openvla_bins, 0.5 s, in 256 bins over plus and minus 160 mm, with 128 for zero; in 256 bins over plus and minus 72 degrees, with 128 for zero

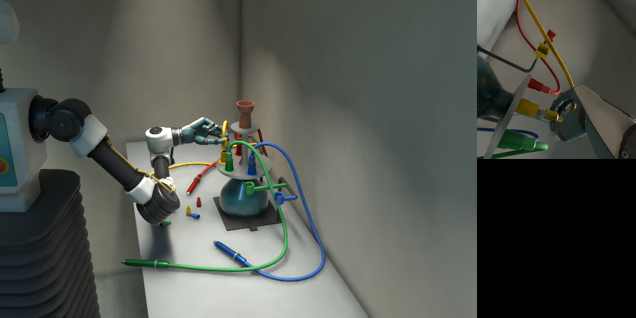R -50 -66 1601, 90 24 -35, 43 -57 70, 11, tips 13 35 123, 25 61 125, 6 60 124, -10 42 56, -22 41 51. Base. Camera 922, 1 -90 -44

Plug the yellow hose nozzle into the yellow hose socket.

124 130 128 125 128 129 0 128 128 128 128 128 128 128 128 128 128 128 128 128 128 128 128 128 128
